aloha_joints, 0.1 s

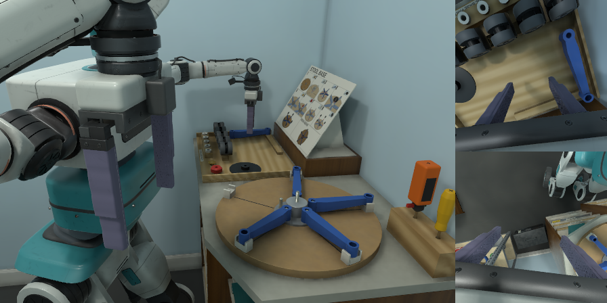R joints 147 71 -106 117 -55 115 -129, 300 -330 1122, 0 0 -100, 0 100 0, 128. L joints 110 100 -107 73 86 -92 -22, 279 700 878, 0 -1 -100, -9 100 -1, 75. Torso joints 321. Base. Camera 481 -667 1350, -20 90 -39, 98 22 0
[1.923, 1.743, -1.867, 1.269, 1.509, -1.608, -0.377, 0.58, 2.562, 1.238, -1.844, 2.034, -0.959, 2.010, -2.248, 1.00, 0.321, 0.000, 0.000, 0.000]

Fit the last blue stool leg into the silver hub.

[1.881, 1.657, -1.887, 0.967, 1.553, -1.548, -0.428, 0.58, 2.562, 1.237, -1.844, 2.034, -0.959, 2.011, -2.249, 1.00, 0.321, 0.000, 0.000, 0.000]
